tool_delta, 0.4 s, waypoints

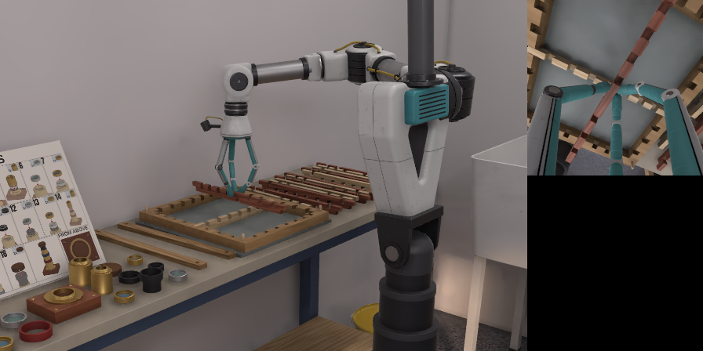R -71 608 2075, -1 100 -5, 70 5 71, 9, tips 0 -14 199, 6 7 198, -6 7 197. Base. Camera 689, 0 26 97, 100 0 0

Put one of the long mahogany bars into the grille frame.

R501494512501500491491t500509497i496495498m503495498 B500500500
